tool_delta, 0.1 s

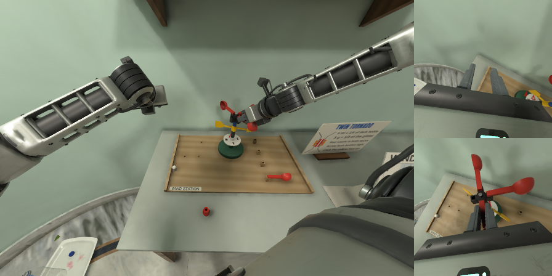R 141 320 458, -37 72 59, 85 1 52, 11. L -193 246 434, -20 65 74, 96 0 27, 35. Base. Head -26 43. Camera 547, 0 68 73, 100 0 0

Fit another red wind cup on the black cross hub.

R502506501511501487489 L500500500 B500500500
